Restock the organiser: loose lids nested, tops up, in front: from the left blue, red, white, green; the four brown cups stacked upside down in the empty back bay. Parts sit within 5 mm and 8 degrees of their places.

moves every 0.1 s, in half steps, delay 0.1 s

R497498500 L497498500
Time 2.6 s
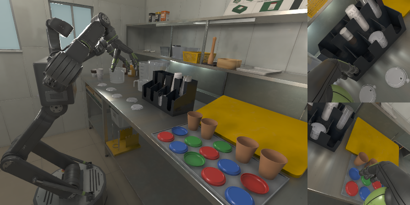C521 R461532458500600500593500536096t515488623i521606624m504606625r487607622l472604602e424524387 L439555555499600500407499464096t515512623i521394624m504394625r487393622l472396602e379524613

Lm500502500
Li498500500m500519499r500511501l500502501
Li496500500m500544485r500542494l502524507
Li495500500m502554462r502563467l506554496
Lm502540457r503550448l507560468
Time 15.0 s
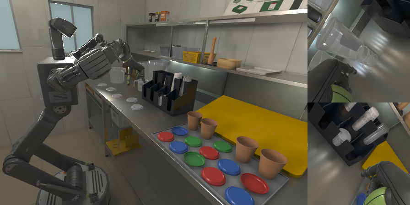C521 R478556485513598488573499568072t515488623i515606624m506543574r490540566l479539560e450522397 L406549636495599517405501469072t515512623i515394624m506457574r490460566l479461560e325545619

B540451530
B541450531
B540451531
L498498499 B538454529
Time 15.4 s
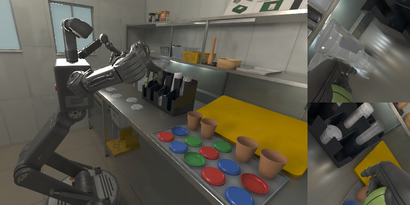C521 R503557483513598489567499574072t515488623i515606624m506543574r490540566l479539560e482522394 L418549627493598516408500461072t515512623i515394624m506457574r490460566l479461560e337546603

B534459525
B529465521
B522473517
B514482511
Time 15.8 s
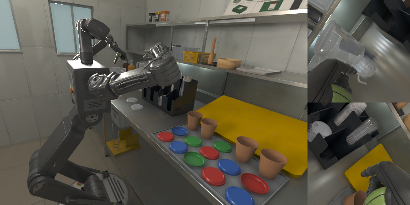C521 R527557484514599490560500580072t515488623i515606624m506543574r490540566l479539560e514522393 L430549620492598516412500453072t515512623i515394624m506457574r490460566l479461560e351546589

hold
hold
hold
hold
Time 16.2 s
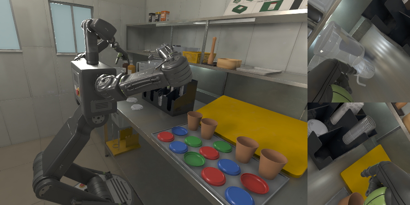C521 R530557484514599490559499581072t515488623i515606624m506543574r490540566l479539560e517521393 L431549619492598516412500452072t515512623i515394624m506457574r490460566l479461560e352546587

hold
hold
hold
hold
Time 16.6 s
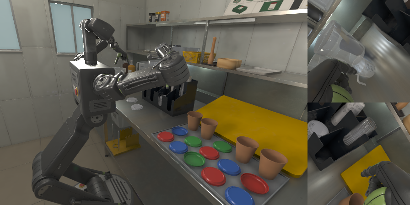C521 R529557485514598490559499580072t515488623i515606624m506543574r490540566l479539560e516522393 L431549619492598515412500452072t515512623i515394624m506457574r490460566l479461560e353545587

hold
R504508485500498500500t500504501i500496501
R515520471500494500500t500506501i500494501
R529538451500488500500t500509502i500491502m500500498r500500498l500500498
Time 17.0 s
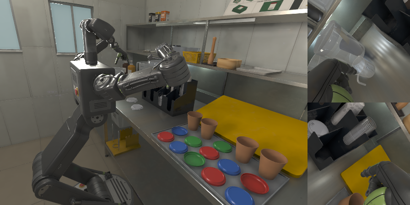C521 R530558483514598490558500581068t515490624i515603625m506543574r490540566l479539560e516524390 L430549620492599515412500452072t515512623i515394624m506457574r490460566l479461560e353546587

R537552435500484500500t500506500i500494500m500501500r500501500l501500500
R542564426502484501500t500502501i500497501m500500501
R543566424502482501500t500505501i500495501m500500499r500500499l500500499
R543568424500482500500t500502500i500498500m500499500r500499500l499500500
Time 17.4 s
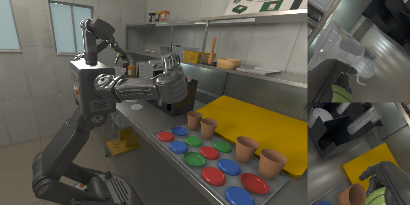C521 R537568471515598492550499586058t515497625i515596626m506544574r490541566l479539559e512535379 L431549619492598515412500452072t515512623i515394624m506457574r490460566l479461560e353546587

R543572424500482500500t500505500i500494500m500500498r500500498l500500499
R543574427500480500500t500503500m500500497r500500497l501500498
R543574430500480500500t500499499i500503499m500500501r500500501l501500501
R541578433500482500500
